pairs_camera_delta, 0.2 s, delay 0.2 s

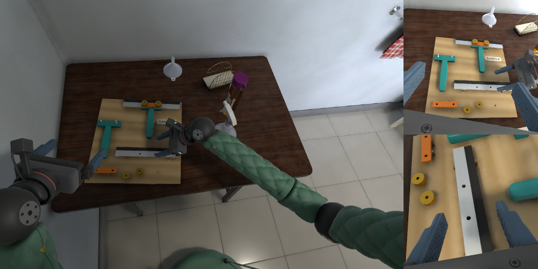R -165 46 897, -81 30 51, -3 -89 46, 62. L -301 36 557, 5 -45 89, 98 18 3, 110. Base. Camera 906, 12 -47 -88

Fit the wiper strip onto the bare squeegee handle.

R: position x=+4 y=+22 z=+34 rotation rx=-0.2 ry=+0.3 rz=+0.4 | L: position x=+0 y=+0 z=+0 | base forward=+0 left=+0 turn_left=+0.0
